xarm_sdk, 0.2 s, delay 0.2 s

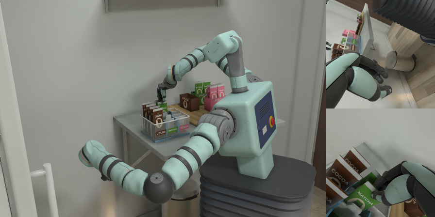R 511 -130 167, 6 -4 -100, 86 -51 7, 0, tips 13 33 104, 20 45 105, 6 45 105. L 433 376 21, 32 -16 -93, 23 97 -8, 13, tips 12 -27 104, 21 -53 105, 5 -52 105. Base. Camera -340 1252 701, 49 -80 -33, -86 -51 -2
right.set_servo_cartesian([511.1, -130.2, 167.0, 176.0, 0.3, 59.5])
right.set_gripper_position(0)
right.move_thumb(13.1, 33.2, 103.9)
right.move_index(19.7, 44.8, 105.4)
right.move_middle(6.1, 45.1, 104.7)
left.set_servo_cartesian([433.3, 375.8, 20.6, -175.0, 20.6, 168.2])
left.set_gripper_position(141)
left.move_thumb(12.2, -26.6, 104.0)
left.move_index(20.5, -52.5, 104.9)
left.move_middle(5.3, -52.5, 104.8)
base.move(0.0, 0.0, 0.0)

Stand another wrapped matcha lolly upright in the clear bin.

right.set_servo_cartesian([511.1, -130.0, 164.0, 175.8, -0.1, 59.0])
right.move_thumb(14.1, 42.2, 100.9)
right.move_index(18.7, 39.9, 103.4)
right.move_middle(4.4, 40.0, 102.0)
left.set_servo_cartesian([433.2, 375.7, 20.7, -175.0, 20.6, 168.2])
left.set_gripper_position(147)
left.move_thumb(12.2, -26.5, 104.0)
left.move_index(20.5, -52.6, 104.9)
left.move_middle(5.3, -52.7, 104.9)
base.move(0.0, 0.2, 0.0)
